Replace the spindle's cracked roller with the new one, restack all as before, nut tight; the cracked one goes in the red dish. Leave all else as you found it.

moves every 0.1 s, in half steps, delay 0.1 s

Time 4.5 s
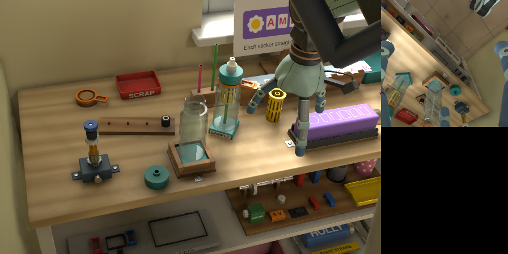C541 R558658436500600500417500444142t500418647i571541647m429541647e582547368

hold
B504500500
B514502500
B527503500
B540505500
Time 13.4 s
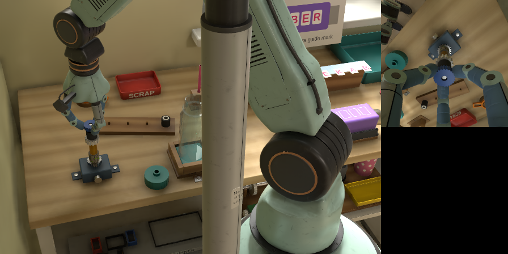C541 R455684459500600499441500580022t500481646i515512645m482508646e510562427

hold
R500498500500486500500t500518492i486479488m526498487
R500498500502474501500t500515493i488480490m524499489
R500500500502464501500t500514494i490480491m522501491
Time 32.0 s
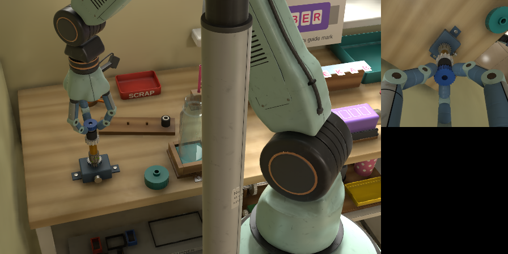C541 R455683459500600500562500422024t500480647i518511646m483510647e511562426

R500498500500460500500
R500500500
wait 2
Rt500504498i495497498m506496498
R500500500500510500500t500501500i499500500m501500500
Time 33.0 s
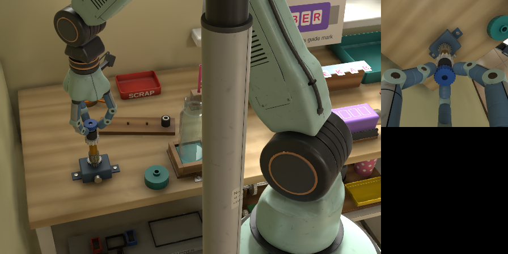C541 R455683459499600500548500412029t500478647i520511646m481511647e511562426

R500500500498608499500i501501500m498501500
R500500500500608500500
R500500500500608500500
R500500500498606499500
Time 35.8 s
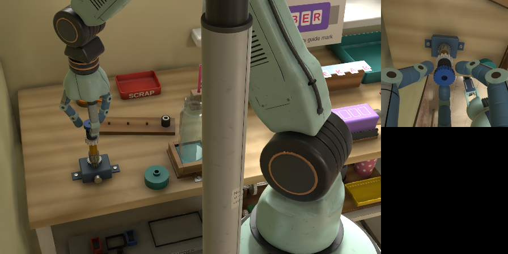C541 R455683459500600500599500485036t500474647i522513646m478513647e511562426

Rt500506499i496497500m505497499
hold
Rt500506499m505497499
Rt500500501i496498500m504497500
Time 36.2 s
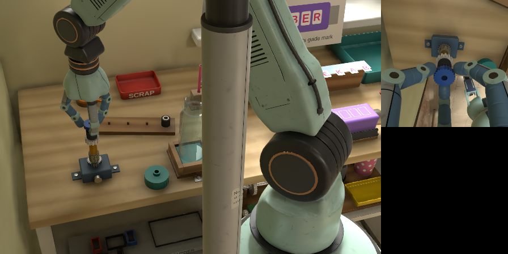C541 R455683459500600500599500485028t500478647i519511647m481511647e511562426

Rt500499500i498499500m500501500
Rt500503498i496498498m504498498
R500500500t500508497i492496496m508495496
Ri493496496
R500498500500496500500t500506498
R500498500500476500500
R500498500499452502500
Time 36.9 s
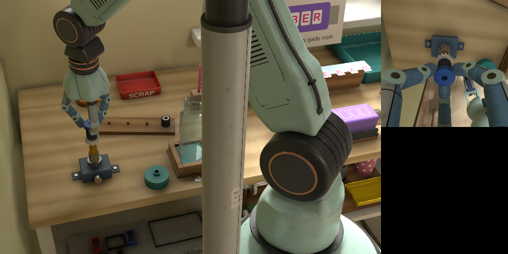C541 R455683459500600500599500486025t500479646i518510646m482510646e511562426

R500498500500426500500
R501498498502406501500
R501498498500396500500
R500498500500394500500t500507497i493493497m510496496
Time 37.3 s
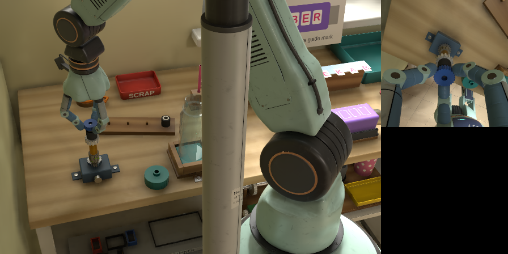C541 R455683459500600500589500545025t500479646i517511646m482509646e511562426

R500500500500396500500t500508497i492493496m511496495
R500498500502396501500i492492496
R500498500500394500500
R500498500500396500500
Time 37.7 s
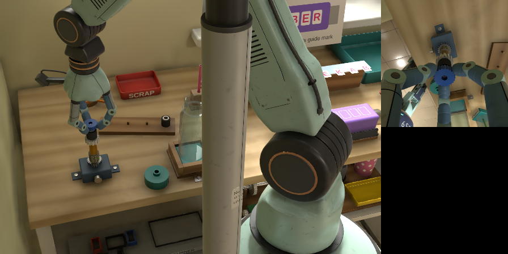C541 R455683459500600500540500592024t500480646i517510646m482510646e511562426

R500498500500396500500i491493495
R500498500502394501500
R500498500502394501500
R500498500500394500500
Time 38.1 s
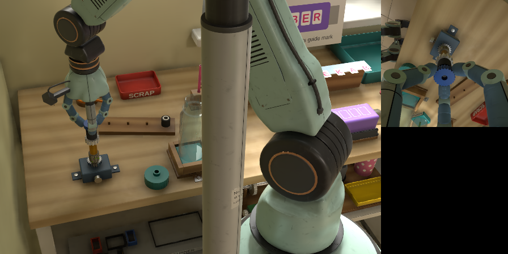C541 R455683459500600500463500593024t500480646i518510646m482510646e511562426

R500498500500394500500
R500498500500396500500
R500498500502396501500
R500498500502396501500
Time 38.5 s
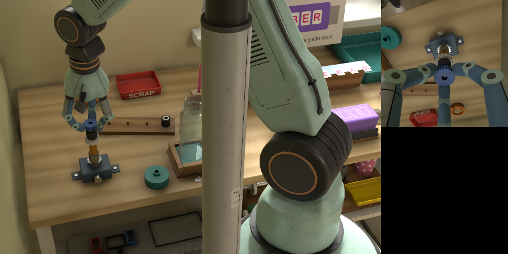C541 R455683459500600499408500539024t500480646i518510646m482510646e511562426

R500498500501394498500
R500498500501396498500
R500498500500396500500
R500498500502396501500
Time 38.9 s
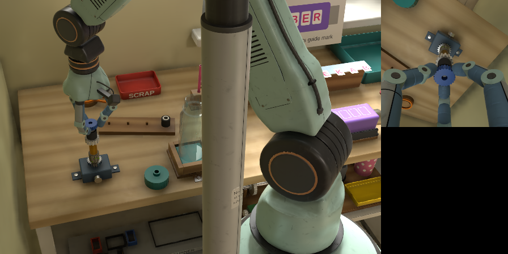C541 R455683459500600500407500463024t500480646i518510646m482510646e511562426

R500498500502396501500
R500498500500394500500
R500498500500394500500
R500498500500396500500
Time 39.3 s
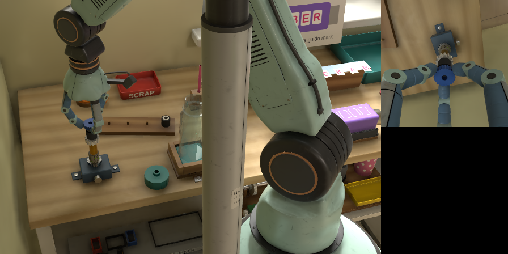C541 R455683459500600500471500404024t500480646i518510646m482510646e511562426

R500498500502396501500
R500498500502396501500
R500498500500396500500
R500498500500404500500t500508496i492492495
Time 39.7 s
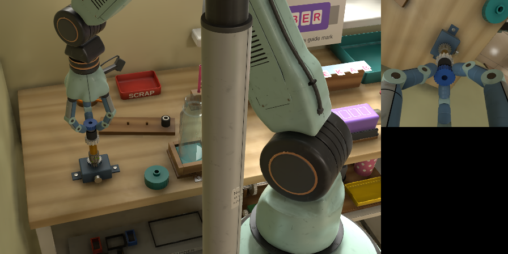C541 R455683459500600500538500407024t500480646i518510646m482510646e511562426

R500498500500438500500
hold
R500498500500496500500t500507497i493493496m509496496
Rt500505498i495494497m507497497
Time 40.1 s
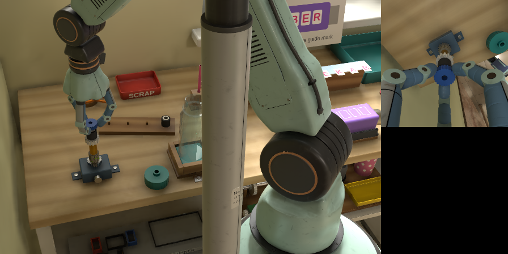C541 R455683459500600500575500434024t500480646i518510646m482510646e511562426

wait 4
R500496500
hold
hold
R500498500500502500500t500504498i496496498m505498498
R500498500500512500500t500501499i499499499m502499499
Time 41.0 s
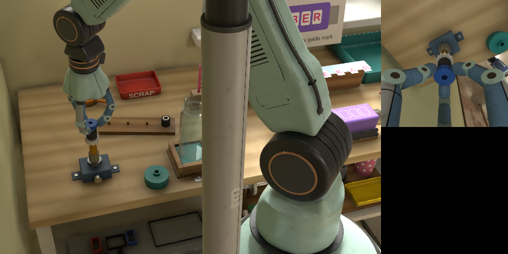C541 R455683459500600500575500434025t500479646i518510646m482510646e511562426

R500498500500548500500t500499500i501501500m499501500
R500498500500586500500t500497500i503502500m497501500
R500500500500602500500t500497500m497501500
R500500500500606500500
